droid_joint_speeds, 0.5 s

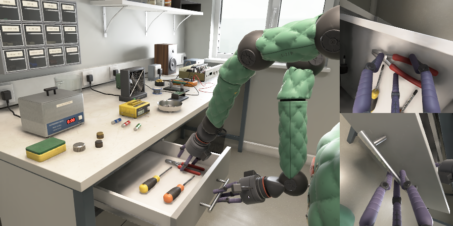R joints -31 46 84 60 39 -71 75, 435 50 23, 86 -1 -50, 50 0 86, 19. L joints -17 60 40 58 73 -17 68, 630 -97 25, 49 -16 -86, -68 -69 -26, 64. Torso joints 178. Camera 229 801 559, 45 -84 -31, -88 -48 2

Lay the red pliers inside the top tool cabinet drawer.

[0.00, 0.00, 0.00, 0.00, 0.00, 0.00, 0.00, 1.00, 0.00, 0.01, 0.01, -0.02, -0.02, -0.01, 0.01, 0.22, 0.000]
